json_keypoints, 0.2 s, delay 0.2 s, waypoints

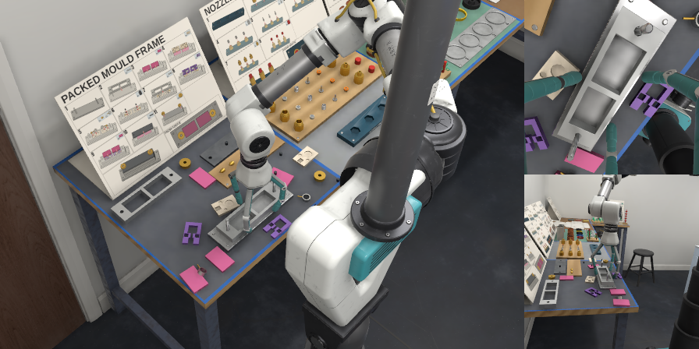R 399 -185 831, 0 -1 -100, -100 1 0, 88, tips 0 -51 200, 44 26 200, -43 25 199. Base. Camera -283 517 2182, 43 -46 -78, -72 -69 1
{"arm": {"points": [399.3, -184.1, 950.6, 453.5, -186.0, 830.7, 345.4, -184.7, 830.6], "thumb": [0.0, -50.6, 199.8], "index": [43.8, 25.5, 199.8], "middle": [-43.5, 24.9, 198.9]}, "base": [0.0, 0.0, 0.000]}

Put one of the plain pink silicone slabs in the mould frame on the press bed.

{"arm": {"points": [399.0, -184.9, 960.5, 453.3, -184.9, 840.6, 344.9, -184.8, 840.5], "thumb": [0.0, -50.9, 199.8], "index": [43.8, 25.7, 199.8], "middle": [-43.5, 24.9, 200.0]}, "base": [0.0, -0.1, 0.000]}
